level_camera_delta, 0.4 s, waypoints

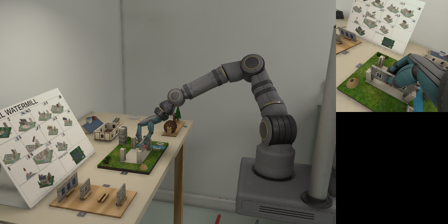R -91 489 1170, -12 87 -47, -97 1 25, 0, tips 13 31 104, 21 44 106, 5 45 105. Base. Camera 566, 0 30 95, 100 -1 0

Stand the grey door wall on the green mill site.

R501507499500500500499t501513495i498493497m500495497 B500500500
